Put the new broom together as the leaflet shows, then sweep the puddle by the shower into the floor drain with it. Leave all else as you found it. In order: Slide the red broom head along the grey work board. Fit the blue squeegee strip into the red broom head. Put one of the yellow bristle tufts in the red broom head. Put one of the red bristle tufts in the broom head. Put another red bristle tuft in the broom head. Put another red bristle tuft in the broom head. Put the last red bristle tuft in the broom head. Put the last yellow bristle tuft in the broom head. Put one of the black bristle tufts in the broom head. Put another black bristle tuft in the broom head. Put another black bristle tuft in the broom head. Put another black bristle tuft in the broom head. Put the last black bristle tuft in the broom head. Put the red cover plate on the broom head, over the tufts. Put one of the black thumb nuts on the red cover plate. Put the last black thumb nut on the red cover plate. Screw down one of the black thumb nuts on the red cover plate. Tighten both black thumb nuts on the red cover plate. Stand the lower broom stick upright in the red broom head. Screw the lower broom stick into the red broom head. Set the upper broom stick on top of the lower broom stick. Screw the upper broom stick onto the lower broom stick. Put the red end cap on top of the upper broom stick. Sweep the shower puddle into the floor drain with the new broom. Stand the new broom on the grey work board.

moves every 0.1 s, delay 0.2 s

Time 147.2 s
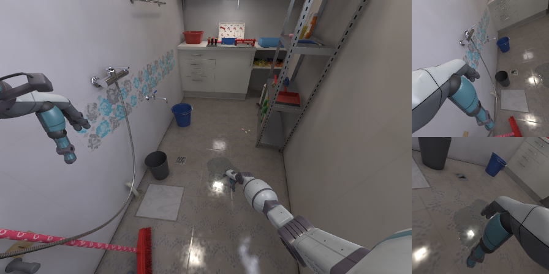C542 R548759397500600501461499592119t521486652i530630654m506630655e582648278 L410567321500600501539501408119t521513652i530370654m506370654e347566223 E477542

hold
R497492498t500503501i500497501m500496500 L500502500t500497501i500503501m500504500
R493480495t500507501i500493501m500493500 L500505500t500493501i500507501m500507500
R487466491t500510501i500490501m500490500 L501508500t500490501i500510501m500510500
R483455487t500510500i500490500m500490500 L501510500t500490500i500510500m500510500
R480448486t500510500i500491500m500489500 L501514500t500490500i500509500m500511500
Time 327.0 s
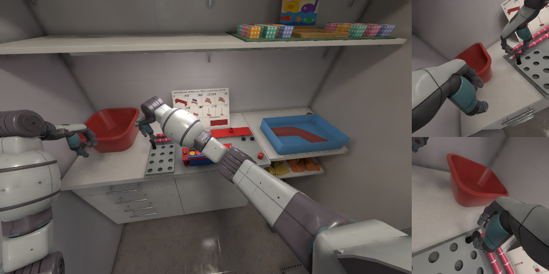C542 R416638403500600500424500565040t521527653i530588655m505588654e529611328 L367617357500600500513500401043t521474653i530411655m506410654e383640251 E492542

R501520502
R500511501
hold
hold
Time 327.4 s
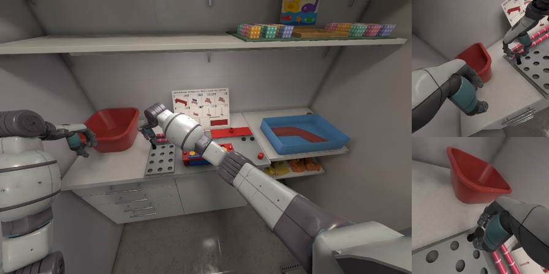C542 R416647404500600500424500565040t521527653i530588655m505588654e530614326 L367617357500600500513500401043t521474653i530411655m506410654e383640251 E492542

hold
hold
Rt500504500i500496500m501497500
Rt500505500i500494500m501496500
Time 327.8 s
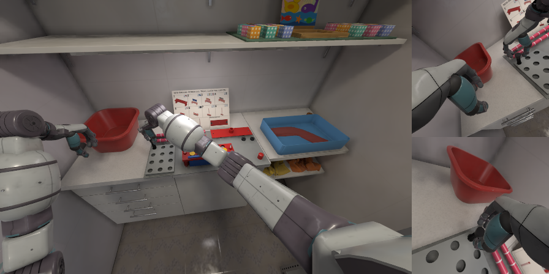C542 R416647404500600500424500565040t521527653i530588655m505588654e530614326 L367617357500600500513500401043t521474653i530411655m506410654e383640251 E492542

Rt500505500i500494500m500496500
Rt500504500i500494500m500496500
Rt500504500i500494500m500496500
Rt500504500i500494500m500496500
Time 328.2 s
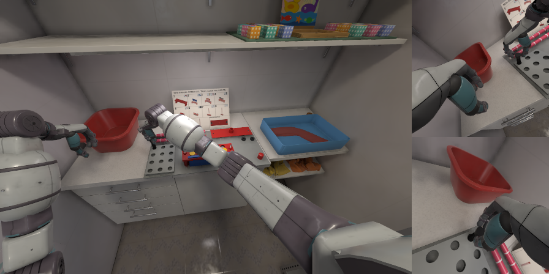C542 R416647404500600500424500565030t521533653i530582655m506584654e530614326 L367617357500600500513500401043t521474653i530411655m506410654e383640251 E492542

Rt500499500i500499499m500496500
Ri500500499m500496500
Rm500496500
Rm500496500
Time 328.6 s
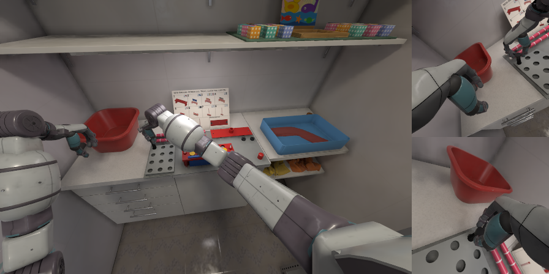C542 R416647404500600500424500565026t521533653i530579655m506579654e530614326 L367617357500600500513500401043t521474653i530411655m506410654e383640251 E492542

Rt500504499i500499500m500501500
Rt501510498i500495499m500499499
Rt501515497i500492498m500497499
Rt501511498i500493498
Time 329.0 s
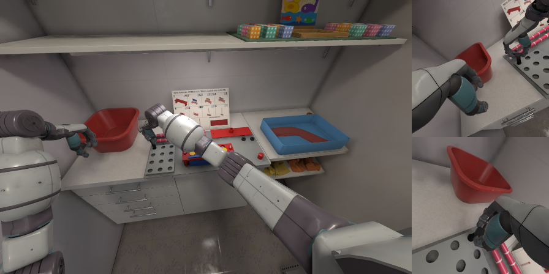C542 R416647404500600500424500565024t521534653i530579655m506578654e530614326 L367617357500600500513500401043t521474653i530411655m506410654e383640251 E492542

Rm500496498
hold
hold
hold
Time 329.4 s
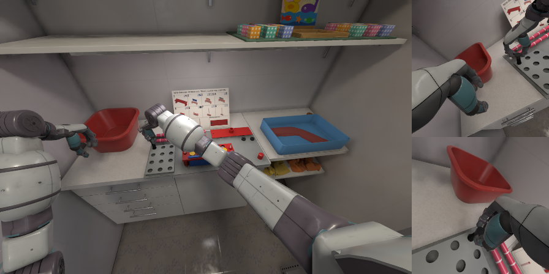C542 R416647404500600500424500565022t521535653i530578654m506577654e530614326 L367617357500600500513500401043t521474653i530411655m506410654e383640251 E492542

R500494500
R500483500
R500470500
R500462500
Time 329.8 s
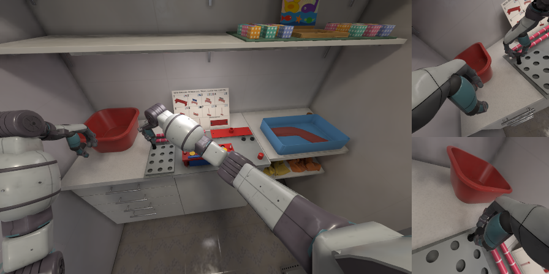C542 R416645404500600500424500565022t521535653i530578654m506577654e530613326 L367617357500600500513500401043t521474653i530411655m506410654e383640251 E492542

R501456500
R501448500e500477513
R512452499500502500500
R531466497500504500500i499493498
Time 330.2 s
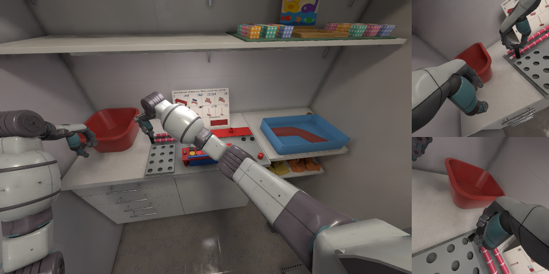C542 R416628404499600500424499565022t521535653i530578654m506577654e530607330 L367617357500600500513500401043t521474653i530411655m506410654e383640251 E492542

R549486495499507500500t500511498
R558496495499508500500t500512497i500492498m501496499
R560498495500508500500t501514496i500491497
R559501495500508499500i500490497m500495498
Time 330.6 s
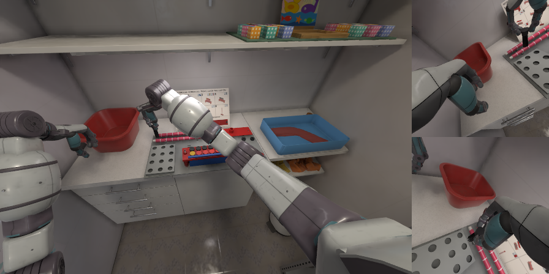C542 R433618402499600501429499571022t521535653i530578654m506577654e543609331 L367617357500600500513500401043t521474653i530411655m506410654e383640251 E492542

R559501494499509499500
R559501494499509499500
R559501494499508499500e547509489
R559502494499508499500e547508488
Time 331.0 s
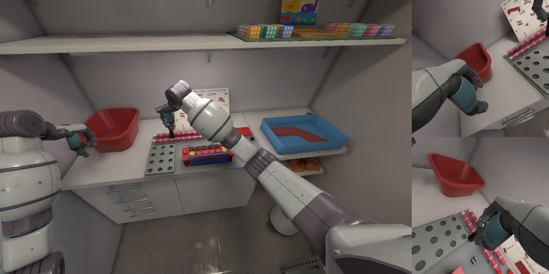C542 R456618400499600501438498579022t521535653i530578654m505577654e561615327 L367617357500600500513500401043t521474653i530411655m506410654e383640251 E492542

R560501495499508500500
R560502495499509500500
R559501495499509499500
R559500494500508499500
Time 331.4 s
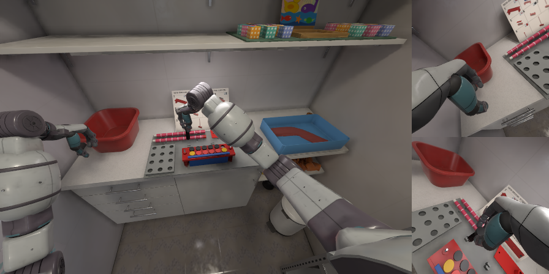C542 R477618398499600501446499584022t521535653i530578654m505577654e575618323 L367617357500600500513500401043t521474653i530411655m506410654e383640251 E492542

R559501494499508499500
R559501494499508499500
R559502494499508500500
R558503494500508500500t501512498i499492498
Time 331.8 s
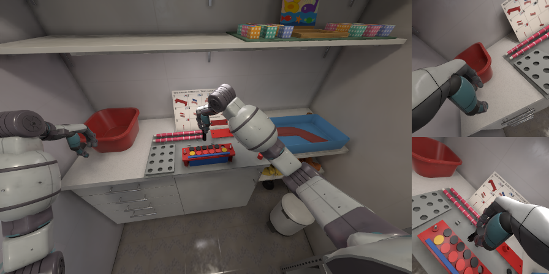C542 R503618395499600501457499590022t521535653i530578654m505577654e597620314 L367617357500600500513500401043t521474653i530411655m506410654e383640251 E492542

R550509495500507499500t501513497i499491497
R535517497t501512498i500492498
R519520498t501510497i500493498m501496499
R507512500499501500500i500494498
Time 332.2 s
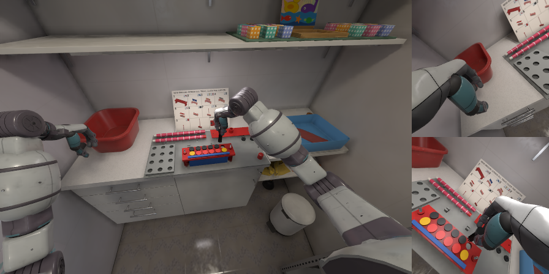C542 R522621393499600501466499594022t521535653i530578654m505577654e609621306 L367617357500600500513500401043t521474653i530411655m506410654e382640252 E492542

Rt501510498
hold
hold
R500502500
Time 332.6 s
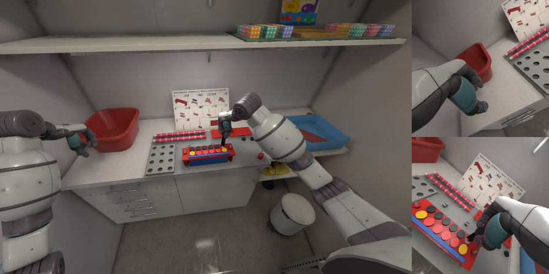C542 R525625393499600500467500594022t521535653i530578654m506577654e613622302 L367617357500600500513500401043t521474653i530411655m506410654e383640251 E492542

R499505500499500499500
R499507500
R498506500
R499504500
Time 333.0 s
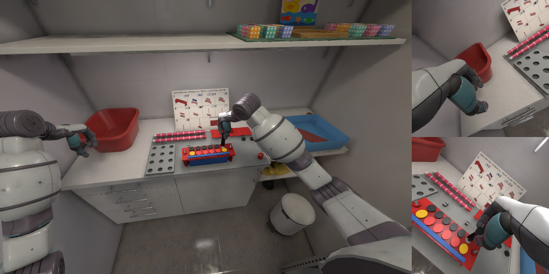C542 R525626393500600499467501594022t521535653i530578654m506577654e612622302 L367617357500600500513500401043t521474653i530411655m506410654e383640251 E492542

hold
hold
hold
R501502499
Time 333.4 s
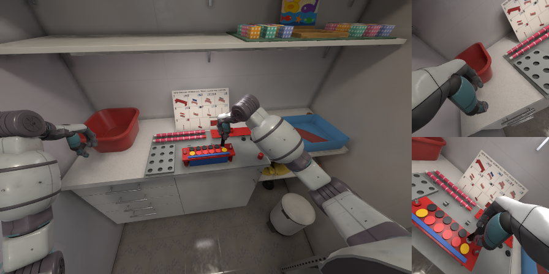C542 R525627393500600499467501594022t521535653i530578654m506577654e612623302 L367617357500600500513500401043t521474653i530411655m506410654e383640251 E492542

R502504498
R502508498
R501512499
R500521499
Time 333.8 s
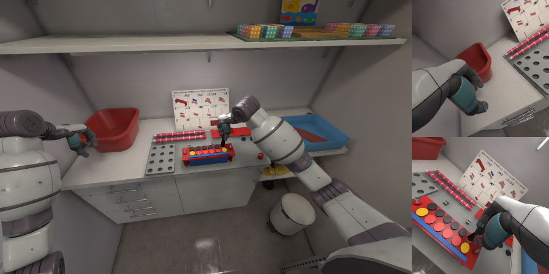C542 R525628392500600499467501594022t521535653i530578654m506577654e613623301 L367617357500600500513500401043t521474653i530411655m506410654e383640251 E492542

R500528500
R500531500
R500527500
R500517499
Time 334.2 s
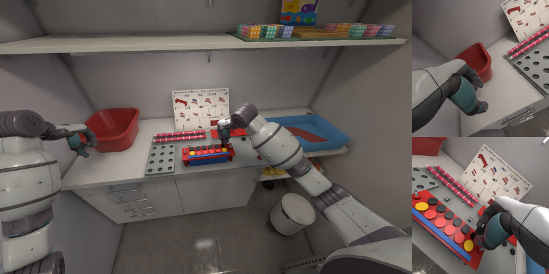C542 R525637392500600499467501594022t521535653i530578654m506577654e613625298 L367617357500600500513500401043t521474653i530411655m506410654e383640251 E492542

hold
R500500500500500500500
R500500500
hold
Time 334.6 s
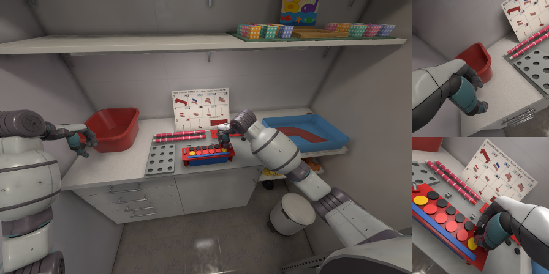C542 R525643392500600499467501594022t521535653i530578654m506577654e613628295 L367617357500600500513500401043t521474653i530411655m506410654e383640252 E492542

Rt501505499i500497499m500498499
Rt499500500i500499500m500499500
Rt500499500i500501500m500501500
hold
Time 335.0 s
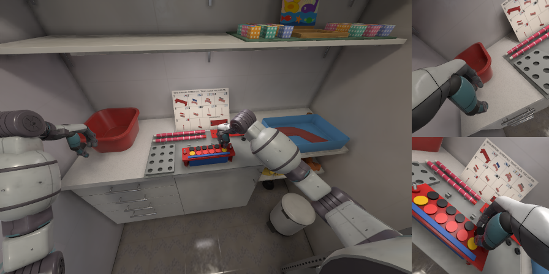C542 R525643392500600499467501594023t521534653i530578654m506577654e613628295 L367617357500600500513500401043t521474653i530411655m506410654e383640251 E492542

Rt500499500i500501500m500501500
Ri500501500m500502500
Rt500495500i500505500m500506500
Rt500493500i500509500m500510500
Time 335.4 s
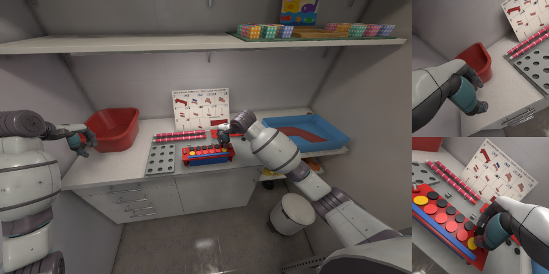C542 R525643392500600499467501594026t521532654i530580654m506579654e613628295 L367617357500600500513500401043t521474653i530411655m506410654e383640251 E492542

Rt501491500i500512500m500512500
Rt501491499i500512500m500512500
Rt501490499i500511500m500511500
Rt500489500i500511500m500511500
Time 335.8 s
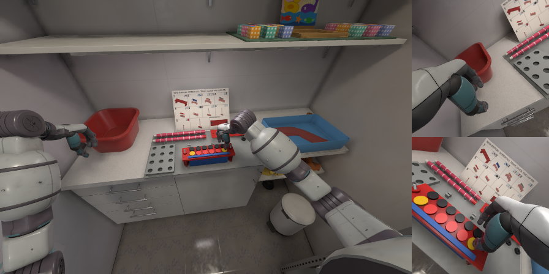C542 R525643392500600499467501594049t521523653i530593654m506593654e613628295 L367617357500600500513500401043t521474653i530411655m506410654e383640251 E492542

Rt500489500i500511500m500511500
Rt500489500i500511500m500511500
Rt500489500i500511500m500510500
Rt500489500i500511500m500510500
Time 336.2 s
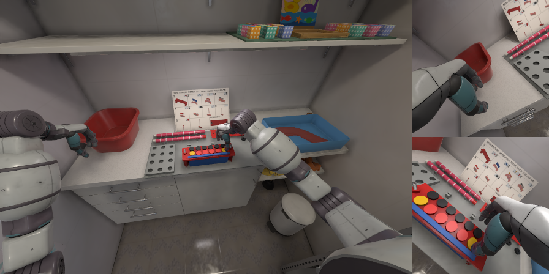C542 R525643392500600499467501594077t521509653i530607654m506607655e613628295 L367617357500600500513500401043t521474653i530411655m506410654e383640251 E492542

Rt500489500i500510500m500511500
Ri499507500
Rt500496500m500505500
Ri500501500
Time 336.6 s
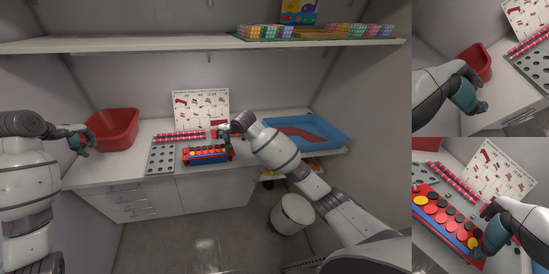C542 R525643392500600499467501594102t521497653i530619655m506619655e613628295 L367617357500600500513500401043t521474653i530411655m506410654e383640251 E492542

hold
hold
R501493501e502494504
R502481503
